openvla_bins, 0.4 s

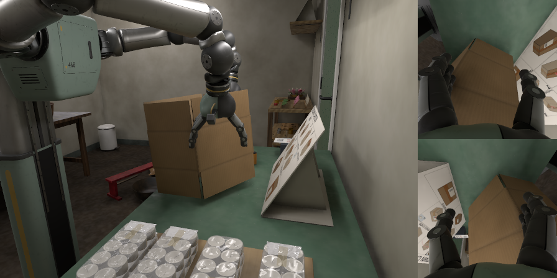R 26 3 769, 3 82 56, -99 -6 13, 125, tips 0 -72 145, 23 71 147, 0 71 147, -23 71 147. L 71 -74 1059, -8 100 -5, 98 7 -17, 126, tips 0 72 145, 23 -71 147, 0 -71 147, -23 -71 146. Base. Camera 427, -3 -96 -26

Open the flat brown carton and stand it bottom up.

132 135 152 129 134 121 255 128 128 128 128 128 128 128 128 128 128 128 128 124 146 110 124 127 120 254 128 128 128 128 128 128 128 128 128 128 128 128 128 128 128
